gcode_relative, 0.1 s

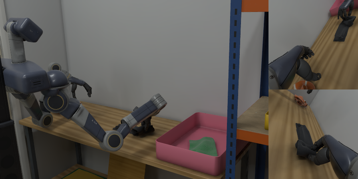R 570 -233 848, 8 18 -98, 39 90 20, 4, tips 16 33 124, 23 52 126, 4 52 126, -12 47 122, -28 89 109. L 467 186 963, 12 -6 -99, -90 41 -14, 70, tips 15 -4 124, 21 -89 125, 4 -89 125, -13 -90 122, -28 -91 108. Base. Camera -558 -1391 1522, 65 71 -28, 73 -69 -5

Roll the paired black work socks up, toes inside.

T1 G91 G1 X1.2 Y4.3 Z3.3 A-3.1 B0.8 C2.2 S0.0
T1 M100 (little) 0.0 -1.3 -0.1
